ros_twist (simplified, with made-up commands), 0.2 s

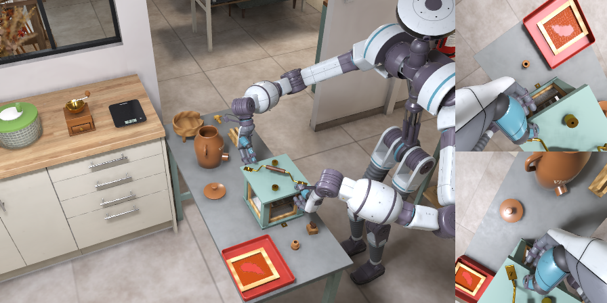R 702 -120 198, -1 91 -41, 0 -41 -91, 30, tips 21 33 154, 33 83 155, 9 83 154. L 606 130 198, 1 -91 -41, 1 -41 91, 30, tips 21 -33 153, 34 -83 154, 9 -84 154. Base. Camera 1320 1166 1514, -27 -70 -66, -93 37 -1

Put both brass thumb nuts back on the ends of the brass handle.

right_twist: {linear: {x: 0.002, y: -0.013, z: 0.006}, angular: {x: -0.58, y: 0.00, z: -0.01}}
right_gripper: {position: 0.030}
right_thumb: {thumb_x: 0.000, thumb_y: 0.000, thumb_z: 0.000}
right_index: {index_x: 0.000, index_y: 0.000, index_z: 0.000}
right_middle: {middle_x: 0.000, middle_y: 0.000, middle_z: 0.000}
left_twist: {linear: {x: 0.000, y: 0.013, z: 0.010}, angular: {x: 0.59, y: 0.01, z: 0.01}}
left_gripper: {position: 0.030}
left_thumb: {thumb_x: 0.000, thumb_y: 0.000, thumb_z: 0.000}
left_index: {index_x: 0.000, index_y: 0.000, index_z: 0.000}
left_middle: {middle_x: 0.000, middle_y: 0.000, middle_z: 0.000}
cmd_vel: {linear: {x: 0.000, y: 0.000}, angular: {z: 0.00}}
